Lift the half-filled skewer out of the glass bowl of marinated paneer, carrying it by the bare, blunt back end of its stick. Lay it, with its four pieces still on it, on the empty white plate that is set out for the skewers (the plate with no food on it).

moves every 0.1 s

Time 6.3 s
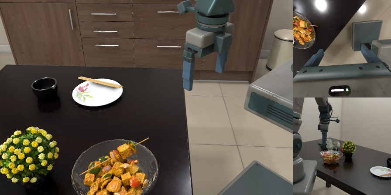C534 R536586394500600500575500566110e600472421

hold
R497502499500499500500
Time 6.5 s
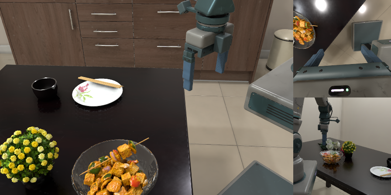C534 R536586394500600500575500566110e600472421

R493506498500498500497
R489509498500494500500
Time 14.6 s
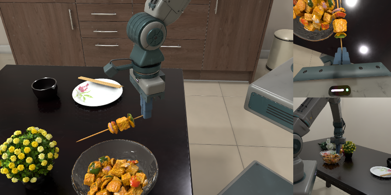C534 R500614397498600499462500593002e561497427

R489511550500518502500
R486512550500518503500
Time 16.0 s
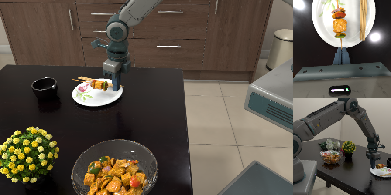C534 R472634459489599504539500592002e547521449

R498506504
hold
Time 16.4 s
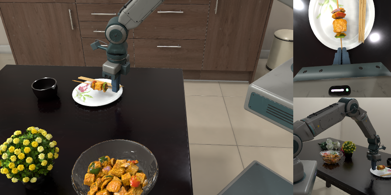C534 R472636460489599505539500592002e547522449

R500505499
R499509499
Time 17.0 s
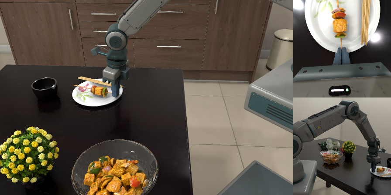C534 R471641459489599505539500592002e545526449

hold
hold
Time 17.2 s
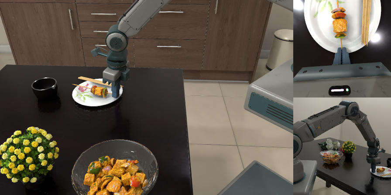C534 R471642459489599505539500592002e545526449

hold
R501500500499500500516
hold
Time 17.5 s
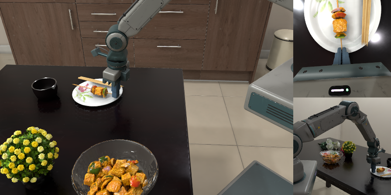C534 R471642459489599505539500592002e545526449

hold
hold
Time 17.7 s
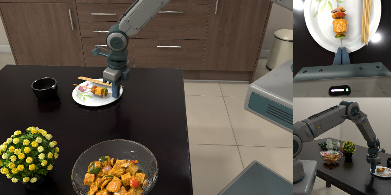C534 R472642459489599504539500592002e545526450

hold
hold
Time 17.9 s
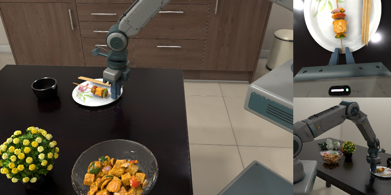C534 R472642459489599504539500592018e545526450

hold
R501496500
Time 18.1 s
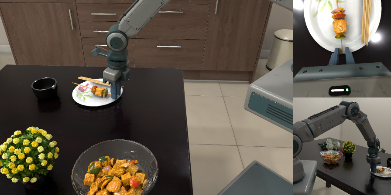C534 R472642459489599504539500592018e545526450

R502490499
R505481498
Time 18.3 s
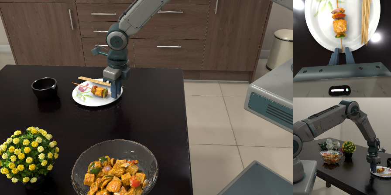C534 R472640459489599504539500592018e546525450

R508473497500500500538
R512465496
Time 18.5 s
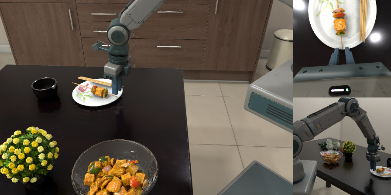C534 R473635459489599504539500592025e548520449

R515462496500500500540
R516464496500500499540
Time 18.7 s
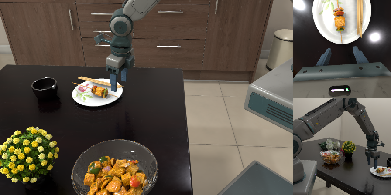C534 R476627458489599504539500592065e551513448

R514470496500500499540
R510479497500500500516
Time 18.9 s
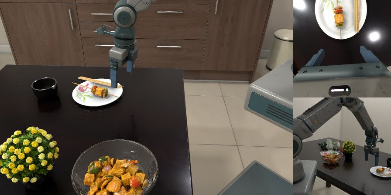C534 R479620457489599504539500592105e555507448

R506487498
R503494500
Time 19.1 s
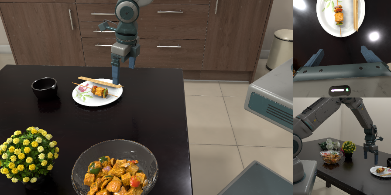C534 R481617456488599505539500592110e557505447

hold
hold
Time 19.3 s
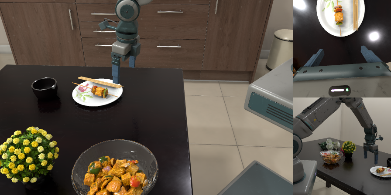C534 R481617456489599505539500592110e557504447

hold
hold
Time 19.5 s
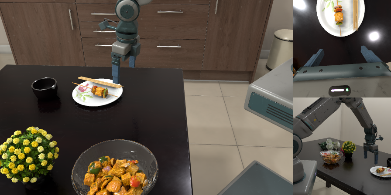C534 R481617456489599504539500592110e557504447

hold
hold
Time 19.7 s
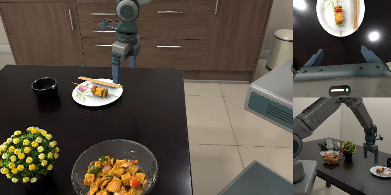C534 R481617456489599504539500592110e557504447

hold
hold
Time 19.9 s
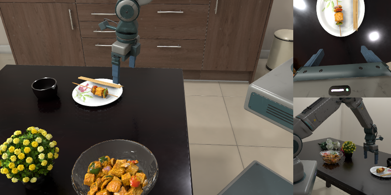C534 R481617456489599505539500592110e557504447

done
